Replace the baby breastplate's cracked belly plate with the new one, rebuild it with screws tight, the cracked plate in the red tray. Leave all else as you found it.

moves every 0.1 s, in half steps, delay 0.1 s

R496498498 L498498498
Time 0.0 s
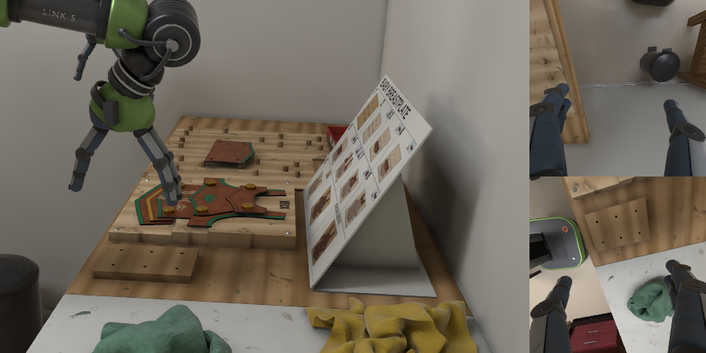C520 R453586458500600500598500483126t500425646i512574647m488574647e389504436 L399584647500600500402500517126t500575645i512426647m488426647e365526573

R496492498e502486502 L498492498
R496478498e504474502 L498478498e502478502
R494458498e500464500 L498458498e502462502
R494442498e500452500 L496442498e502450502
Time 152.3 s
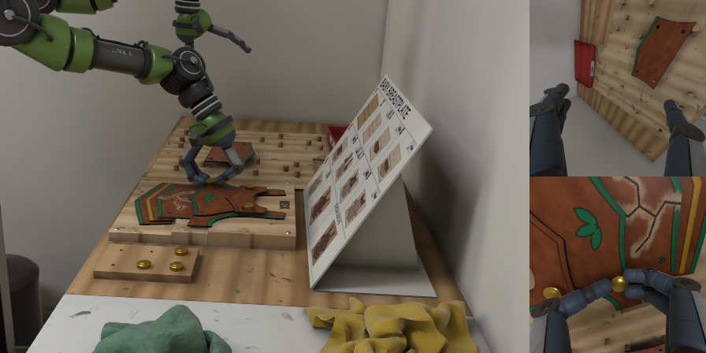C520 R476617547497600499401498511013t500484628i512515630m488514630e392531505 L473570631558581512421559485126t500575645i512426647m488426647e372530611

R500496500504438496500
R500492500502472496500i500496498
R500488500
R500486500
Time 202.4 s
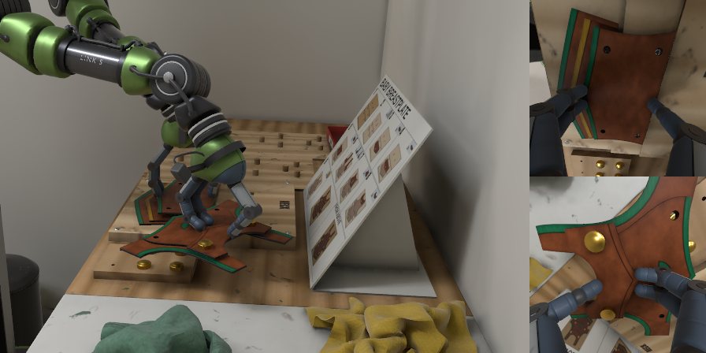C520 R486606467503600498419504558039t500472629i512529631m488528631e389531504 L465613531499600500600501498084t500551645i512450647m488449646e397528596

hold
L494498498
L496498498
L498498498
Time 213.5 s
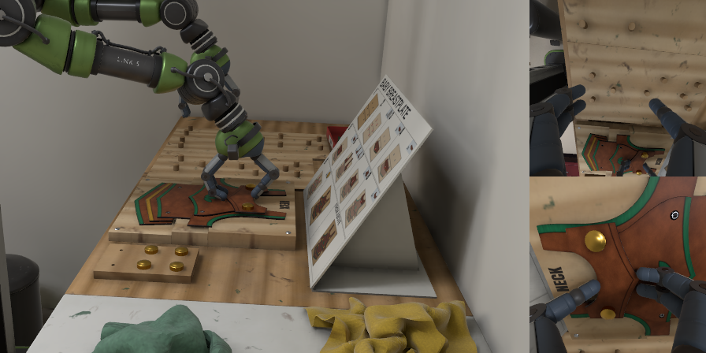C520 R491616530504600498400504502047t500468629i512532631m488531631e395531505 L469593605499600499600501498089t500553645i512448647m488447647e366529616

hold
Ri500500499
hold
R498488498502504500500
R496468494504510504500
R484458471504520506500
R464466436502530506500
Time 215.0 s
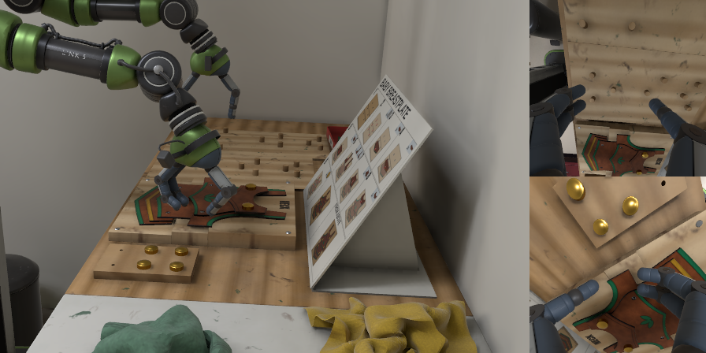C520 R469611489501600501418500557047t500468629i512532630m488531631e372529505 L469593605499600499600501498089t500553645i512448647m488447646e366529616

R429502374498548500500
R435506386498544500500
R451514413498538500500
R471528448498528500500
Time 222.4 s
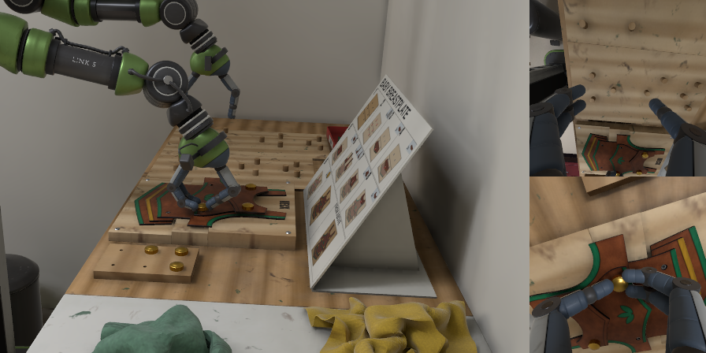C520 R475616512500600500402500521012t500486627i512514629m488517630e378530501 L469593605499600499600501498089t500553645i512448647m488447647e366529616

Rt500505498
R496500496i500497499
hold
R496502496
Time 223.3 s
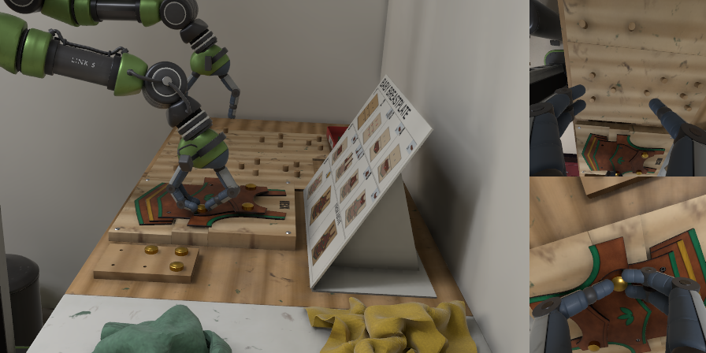C520 R475616512500600500402500521011t500487627i512513630m488516630e378530501 L469593605499600499600501498089t500553645i512448647m488447646e366529616

hold
R498502500m500492496
hold
R498502500500510500500
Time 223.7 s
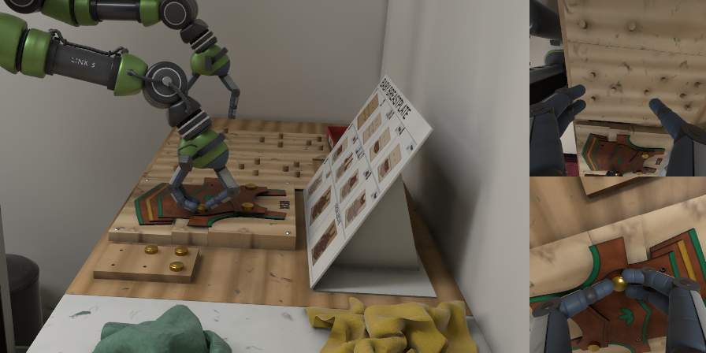C520 R475616512500600500402500521011t500486627i512513630m488516630e378530501 L469593605499600499600501498089t500553645i512448647m488447646e366529616

R498502500500528500500
R498502500500558500500
R498502500500590500500
R498502498500618500500
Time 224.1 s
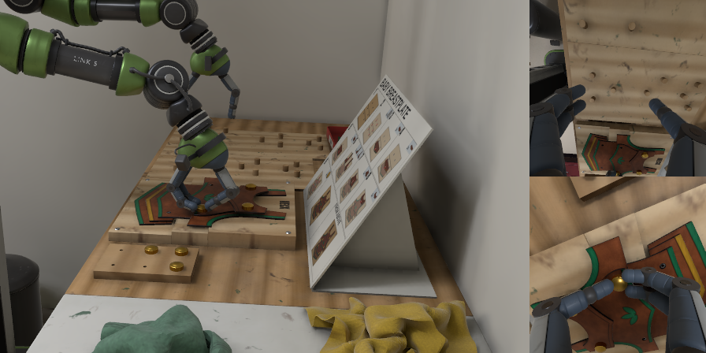C520 R475616512500600500408500539011t500486627i512513629m488516630e380531501 L469593605499600499600501498089t500553645i512448647m488447646e366529616

R498502498498636500500
R498500498498644500500t500504498m500492495
R498502500498646500500m500491495
R498502500498648500500t500505499
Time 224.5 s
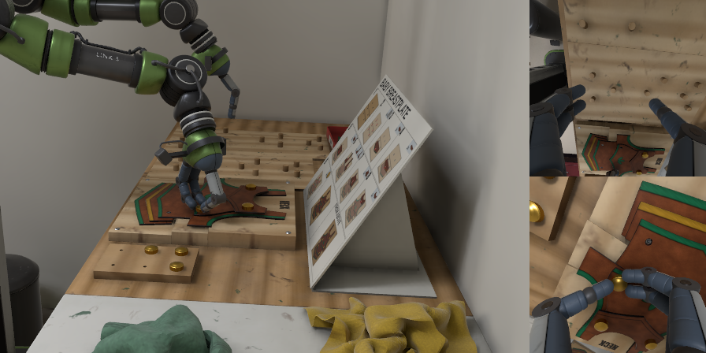C520 R475616512500600501459499591011t500486627i512514629m488516630e391531504 L469593605499600499600501498089t500553645i512448647m488447646e366529616

R498500500498648502500t500505498i500498499
R498500500498648502500i500497499
R498500502500648502500
R498502502500648502500
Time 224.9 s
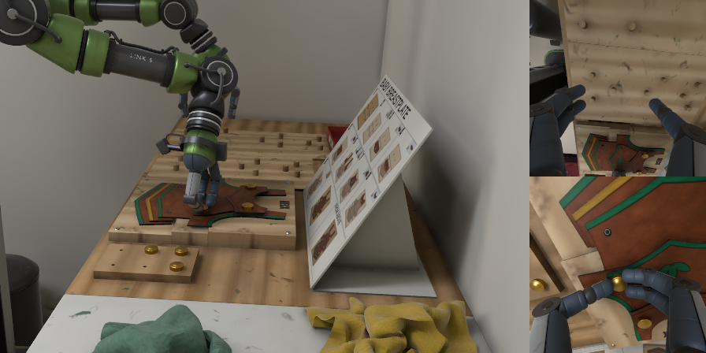C520 R474616512501600500541499591011t500487627i512514629m488516630e405530507 L469593605499600499600501498089t500553645i512448647m488447646e366529616

R498500502502648502500t500503500i500499500m500492495
R498500500502648502500t500500502i500501501m500494497
R498500500500648502500t500499502i500502501m500496498
R500502500500648502500
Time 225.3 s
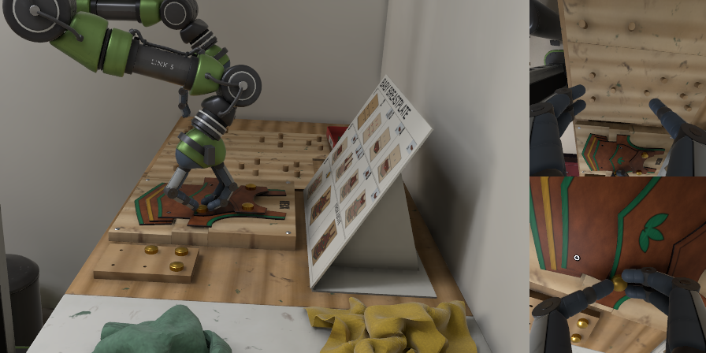C520 R474616512501600501595499530012t500486627i512514630m488516630e411529506 L469593605499600499600501498089t500553645i512448647m488447646e366529616

R500502502500648502500i500500499
R500502502502648502500
R500502502502648502500
R500502500502648500500
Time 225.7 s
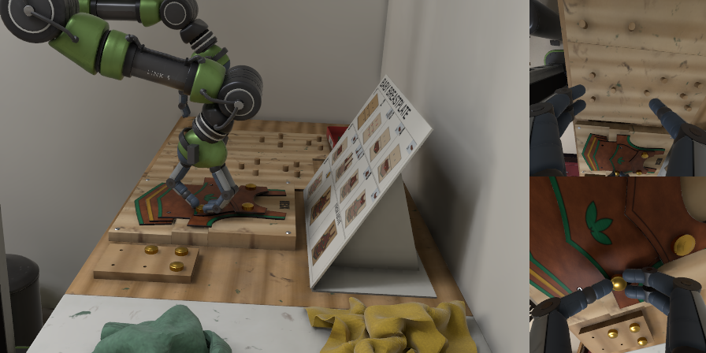C520 R475616513500600499586499449012t500485628i512514629m488516629e408529503 L469593605499600499600501498089t500553645i512448647m488447646e366529616

R500504500502648500500
R500504500502648500500
R500502500502648500500
R500502500502648500500
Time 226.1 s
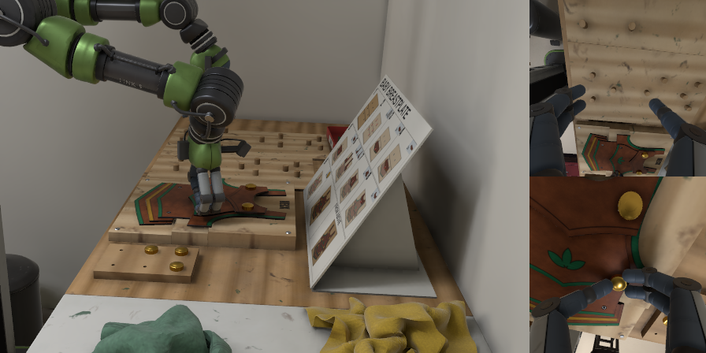C520 R475616513500600500519500402012t500485628i512514629m488516629e396531503 L469593605499600499600501498089t500553645i512448647m488447646e366529616

R500502498500648498500
R500504498500644498500
R498504498500634498500
R498504498500622498500
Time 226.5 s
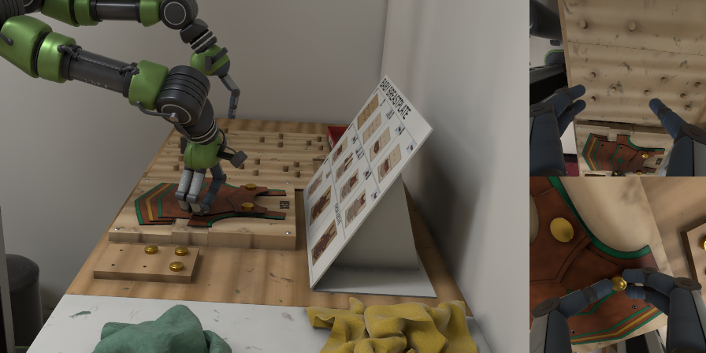C520 R475616512499600500433499426012t500486628i512514629m488516629e383531504 L469593605499600499600501498089t500553645i512448647m488447646e366529616

R498504498500592496500
R498504500500554496500m500497499
hold
hold
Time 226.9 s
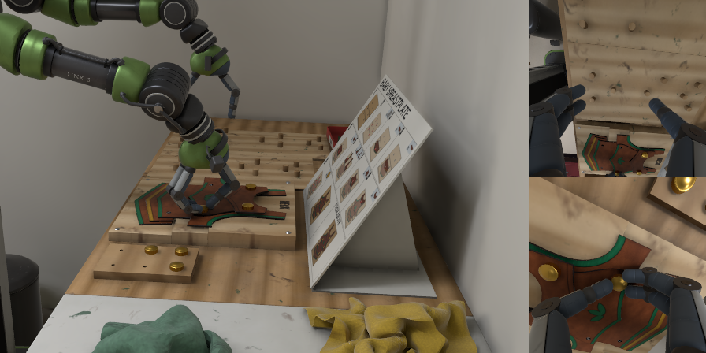C520 R475616512500600500410500457012t500486628i512514629m488516629e378530503 L469593605499600499600501498089t500553645i512448647m488447646e366529616

R498504500500502500500t500501500
hold
Rm500498499
R498502500t500500501m500499500
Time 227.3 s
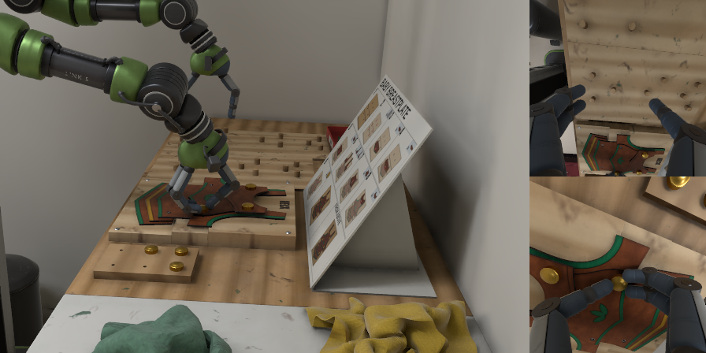C520 R475616512500600500409500459012t500486627i512514629m488516629e378530503 L469593605499600499600501498089t500553645i512448647m488447646e366529616

R496500500500494500500t500499500i500501500m500501500
R496498502500476500500t500497500i500503500m500502500
R496496502500452500500t500496500i500504500m500503500
R498496500500418502500i500503500m500502500
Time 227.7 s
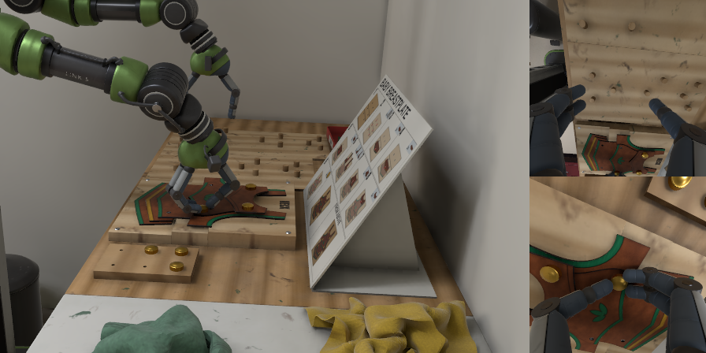C520 R475616512500600500412500452015t500484627i512516629m488517629e379530503 L469593605499600499600501498089t500553645i512448647m488447646e366530616

R498496500500390500500
R500496502500368500500
R500498502502358500500t500499500
R500496502502354500500t500498501i500501501m500501501
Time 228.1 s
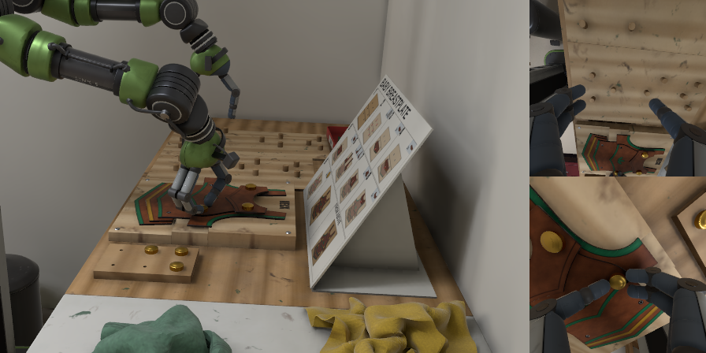C520 R475616513500600499466499406020t500482628i512518629m488519630e388531504 L469593605499600499600501498089t500553645i512448647m488447647e366530616

R500496500502354500500
R498498500502354500500t500498502i500502501
R496498500500354502500
R496498498500354502500m500501500
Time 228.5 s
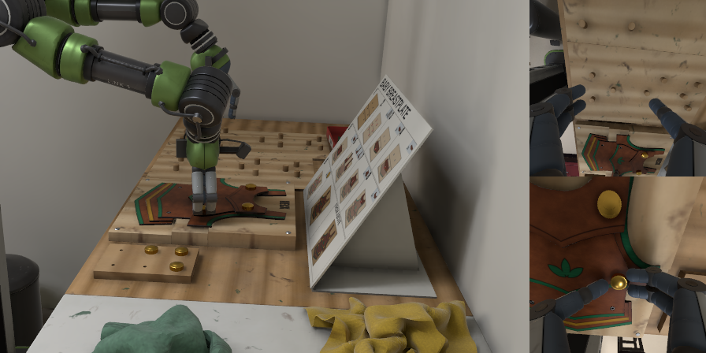C520 R475616513501600500538500407022t500480629i512519630m488519630e402530503 L469593605499600499600501498089t500553645i512448647m488447646e366529616

R496496498498354502500
R498498498498354498500
R498498500498354496500
R498498500498354498500
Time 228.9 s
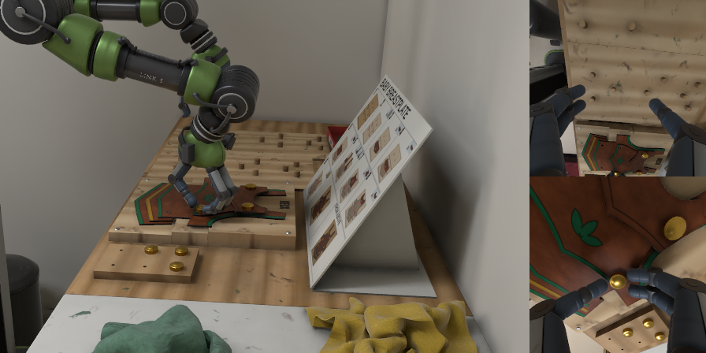C520 R475616512502600500594499467024t500479630i512520630m488520630e410529504 L469593605499600499600501498089t500553645i512448647m488447646e366529616

R498498500498354504500
R498498498498354504500
R498498498498354504500
R498498498498354502500
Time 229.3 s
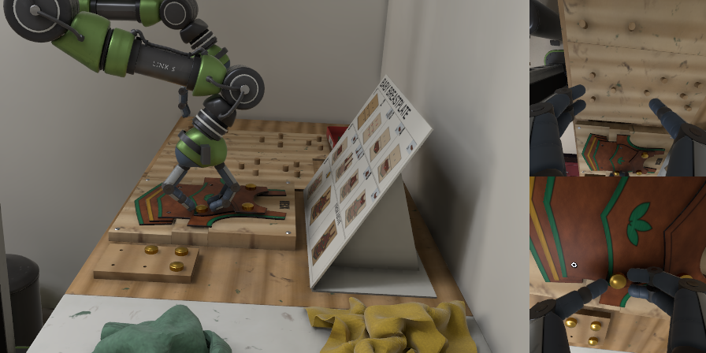C520 R475616512501600501582499557024t500479630i512520630m488520630e409529507 L469593605499600499600501498089t500553645i512448647m488447646e366529616

R500498498498354500500
R498498498498354500500
R498498498498354500500
R498498498498354498500
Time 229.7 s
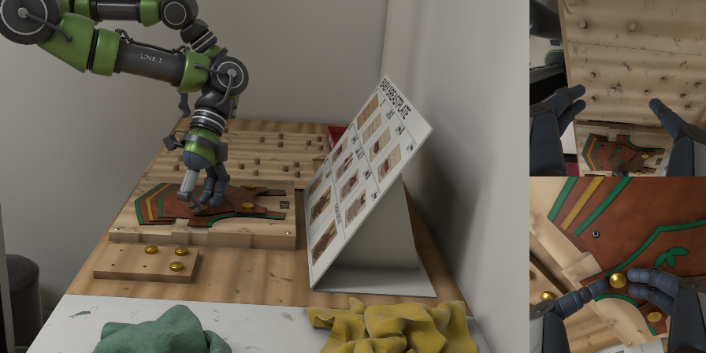C520 R475616512500600501522499597024t500479630i512520630m488520630e399531506 L469593605499600499600501498089t500553645i512448647m488447646e366529616

R500498500500354498500
R500498500500354498500
R500500500500356498500
R498502500500366498500
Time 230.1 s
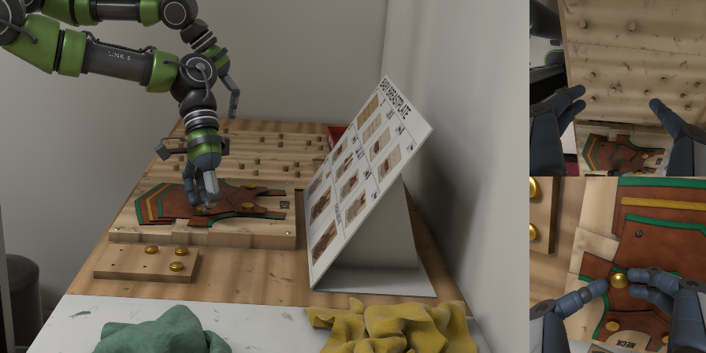C520 R475615512499600500442499581024t500479630i512520630m488520630e386531502 L469593605499600499600501498089t500553645i512448647m488447646e366529616

R498504500500380498500
R498504502502402498500
R498504500502436498500
hold
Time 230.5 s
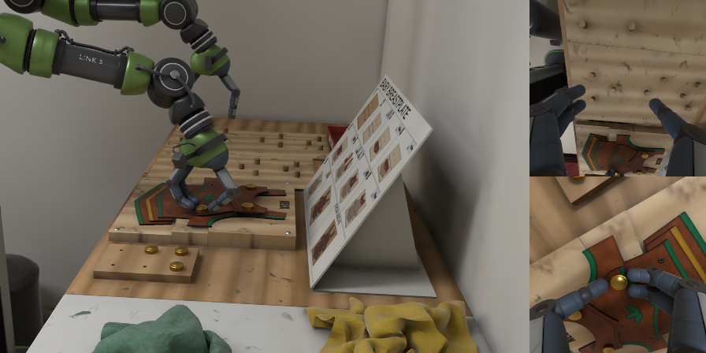C520 R475616512499600500403499524024t500479630i512520630m488520630e379530501 L469593605499600499600501498089t500553645i512448647m488447646e366529616

hold
hold
hold
R496498500500502498500t500503500i500498500m500498500
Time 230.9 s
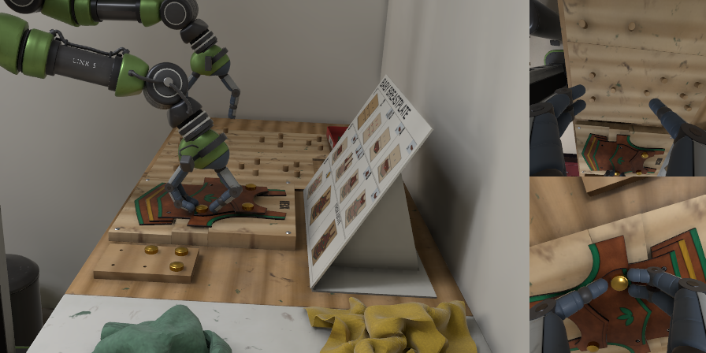C520 R475616512500600500402500520024t500479630i512520630m488520630e378530501 L469593605499600499600501498089t500553645i512448647m488447646e366529616

R494498500500504498500t500505500i500495500m500495500
R494498500500506498500t500505500
R496500500500510500500t500505500i500495500m500495500
R498500500500524500500t500500499i500495500m500495500
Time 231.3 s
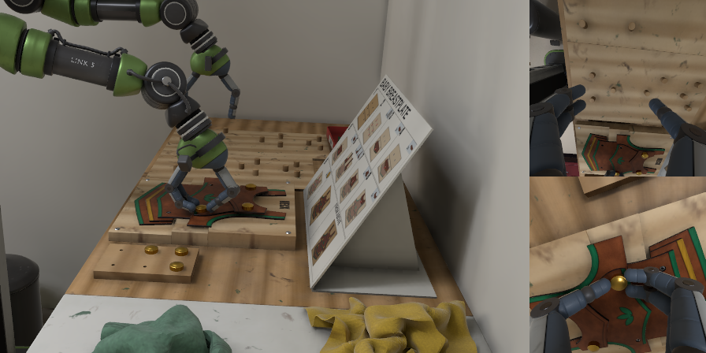C520 R475616512501600500403501524014t500483630i512515630m488515631e378530501 L469593605499600499600501498089t500553645i512448647m488447646e366529616

R498500500500546502500t500499499i500495500m500499500
R498500498500582500500t500503499i500500499
R500498498500612500500t500507497i500500499m500499499
R500498498498634500500t500509496i500499499m500497498
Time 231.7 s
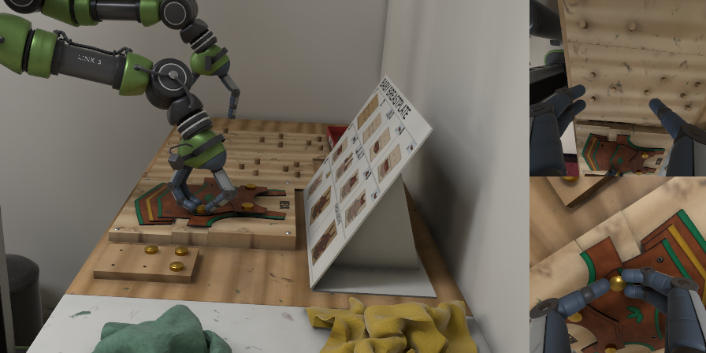C520 R475616512500600501418499558014t500483630i512514630m488515631e382531501 L469593605499600499600501498089t500553645i512448647m488447647e366529616

R498498498498644500500m500496498
R498498500498646500500t500505497i500497498
R498498500498646500500t500505498i500496498
R498498500498646500500m500494497
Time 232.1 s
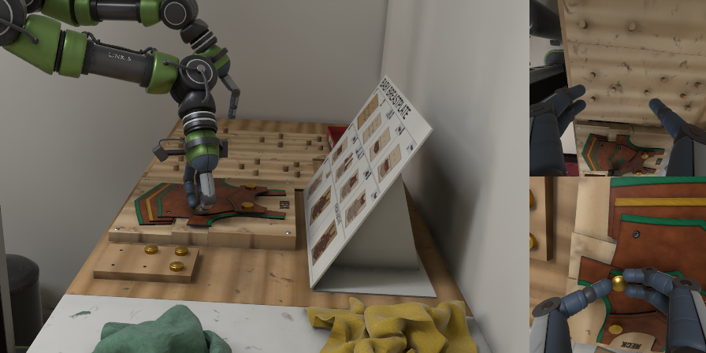C520 R475616512500600500487500599013t500485629i512515630m488516631e395531505 L469593605499600499600501498089t500553645i512448647m488447647e366529616

R498498498498646500500
R496498498500646502500
R496498498500646502500
R496498500502646500500
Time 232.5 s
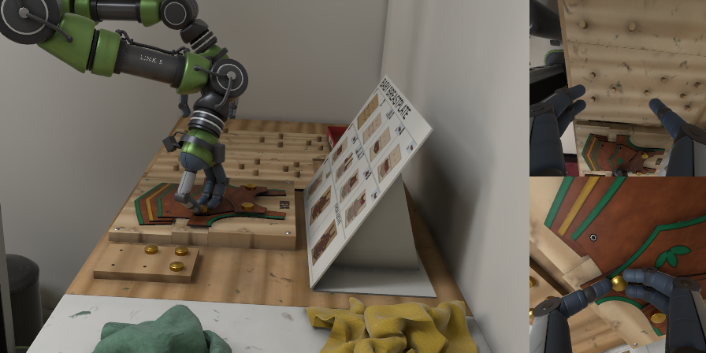C520 R474616512501600500565500576013t500485629i512515630m488516631e407530507 L469593605499600499600501498089t500553645i512448647m488447646e366529616

R496498500502646500500
R496498500502646500500
R498498500502646502500
R498498500502646502500
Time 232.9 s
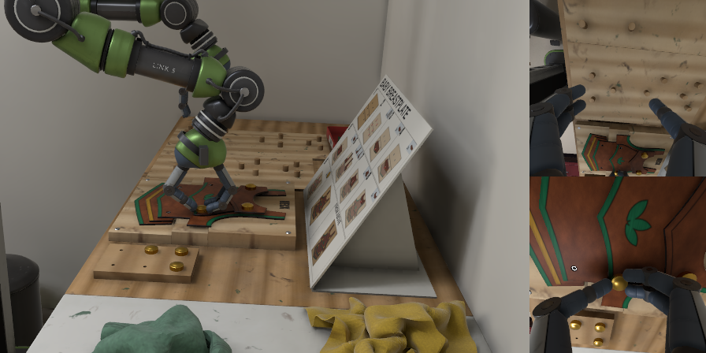C520 R474616512501600499600499492013t500485629i512515630m488516631e411529505 L469593605499600499600501498089t500553645i512448647m488447646e366529616

R498500500502646502500
R498500500502646500500
R498500500502646500500
R498498500504648498500
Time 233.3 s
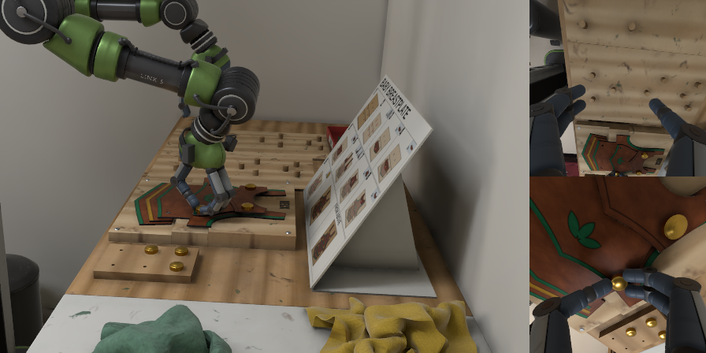C520 R475616512499600499570499428013t500485629i512515630m488516631e406530503 L469593605499600499600501498089t500553645i512448647m488447646e366529616

R498498502504648498500
R498498502502648498500
R498498500502648498500
R500498500502648498500
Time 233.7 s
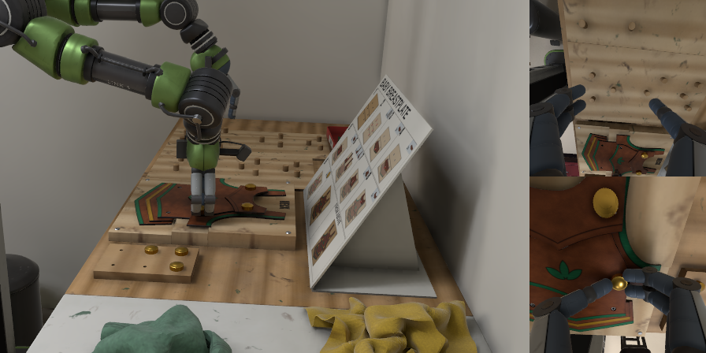C520 R475616512499600499483499402013t500485629i512515630m488515631e393531503 L469593605499600499600501498089t500553645i512448647m488447646e366529616

R500498500500646496500
R498500500500636496500
R498500498500626496500t500504499
R498500500502602496500
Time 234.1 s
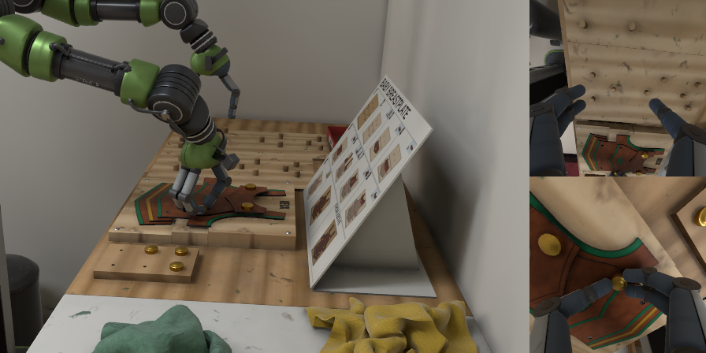C520 R475616512498600500419498441013t500485629i512514630m488515631e381531504 L469593605499600499600501498089t500553645i512448647m488447646e366529616

R498498500502564496500
R498498500500530496500
hold
R498500500
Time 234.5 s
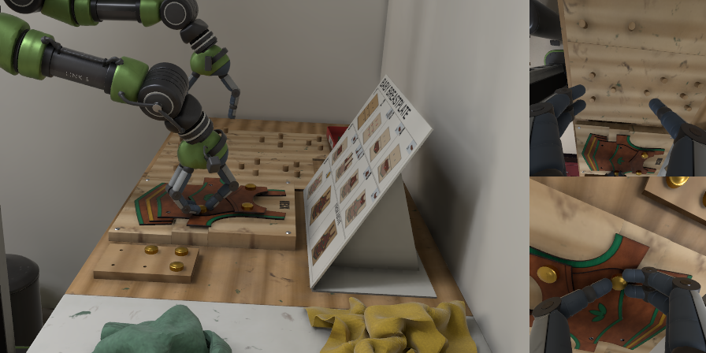C520 R475616512499600500409499458013t500484630i512514630m488515631e378530503 L469593605499600499600501498089t500553645i512448647m488447647e366529616

hold
Rt500504498i500497498m500496497
R498498500t500501499i500499499m500498499
R498498500500496498500t500499500i500501500m500501500
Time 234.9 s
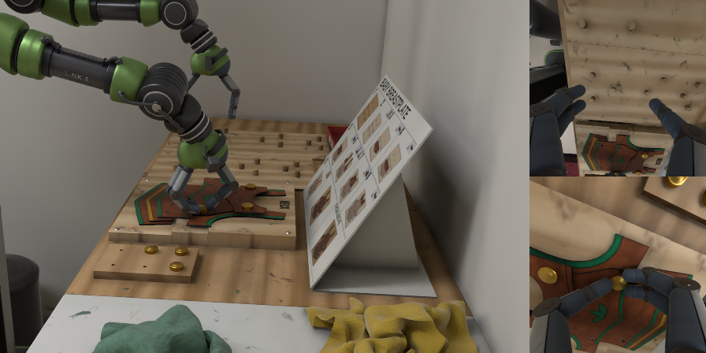C520 R475616512500600500409500459013t500484630i512514630m488515631e378530503 L469593605499600499600501498089t500553645i512448647m488447646e366529616

R498494500500482498500t500498500i500502500m500502500
R498492500500460500500t500497500i500504500m500504500
R498494500500426500500t500496500i500505500m500505500
R498496500500394500500m500503500
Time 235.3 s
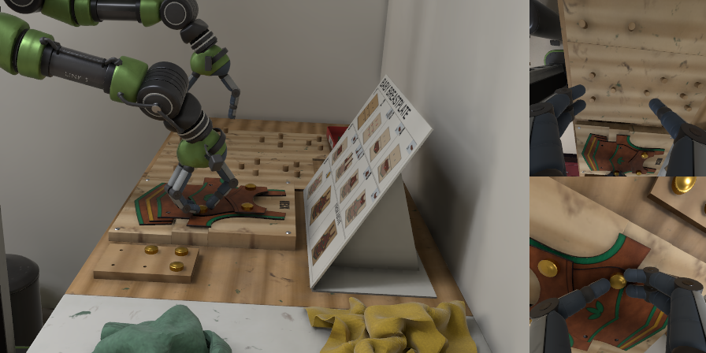C520 R475616512500600500419499442020t500481630i512518630m488519631e379530504 L469593605499600499600501498089t500553645i512448647m488447646e366529616

R500496502502370500500
R502496502502360500500
R500496502502354500500
R498498500502354500500
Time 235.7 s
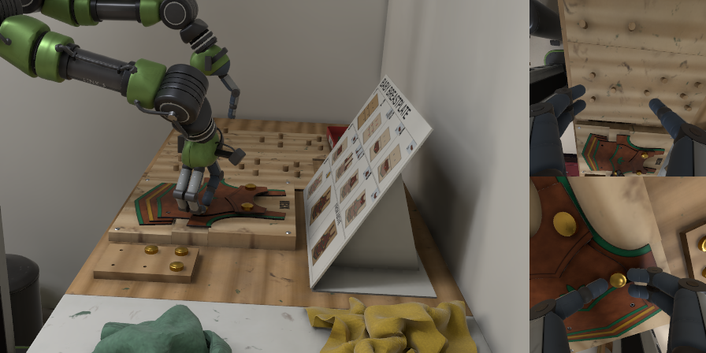C520 R474616513500600500482500402024t500479630i512520630m488520631e390531503 L469593605499600499600501498089t500553645i512448647m488447646e366529616

R498498500502354500500
R498498498500354502500
R498498498500354502500
R496498498498354502500
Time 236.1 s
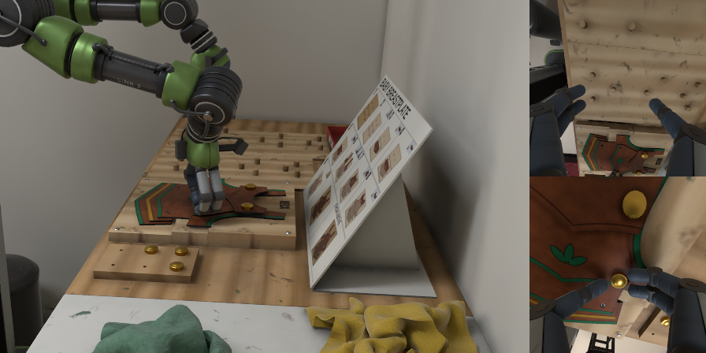C520 R474616512501600500569500428024t500479630i512520630m488520631e404530503 L469593605499600499600501498089t500553645i512448647m488447646e366529616

R496498498498354498500
R496498500498354494500
R498498500498354496500
R498498500498354502500
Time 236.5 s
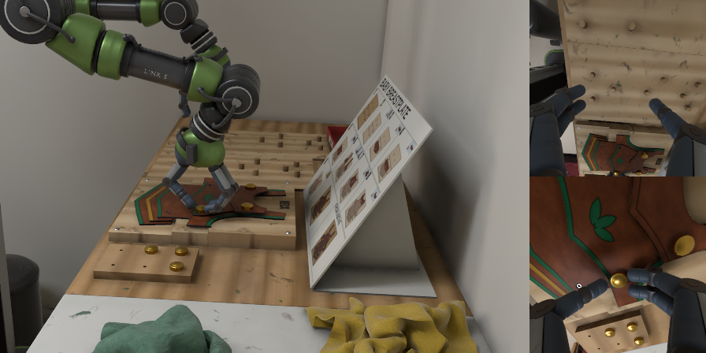C520 R474616512503600500600497493024t500479630i512520630m488520631e409529505 L469593605499600499600501498089t500553645i512448647m488447647e366529616

R500498500496354506500
R500498498496354506500
R500498498496354504500
R498498498498354502500
